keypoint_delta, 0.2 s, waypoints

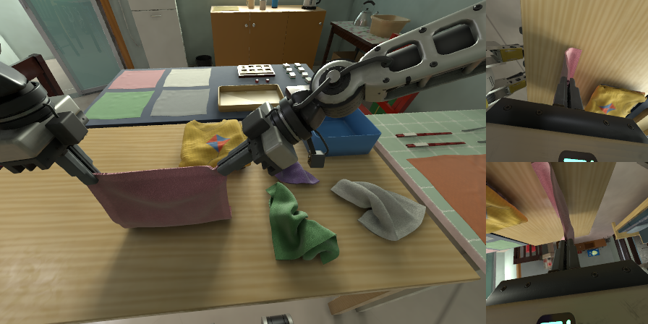R -31 255 238, -76 65 -6, 8 0 -100, 2. L -266 259 220, 10 99 1, -8 0 100, 3. Base. Head -6 46. Camera 1235, 0 72 70, 100 0 0

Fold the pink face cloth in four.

R501511487502502495501502504 L501511486500501496499501505 B500500500
